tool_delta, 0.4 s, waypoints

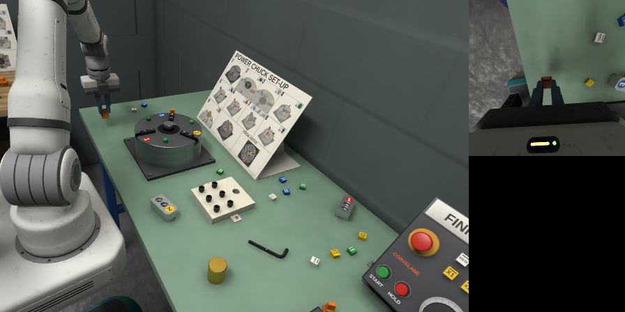R -389 546 973, 0 100 1, 86 -1 52, 14. Base. Camera 1474, 7 58 81, 99 -12 0

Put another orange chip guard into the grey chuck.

R401510459500500418486 B500500500
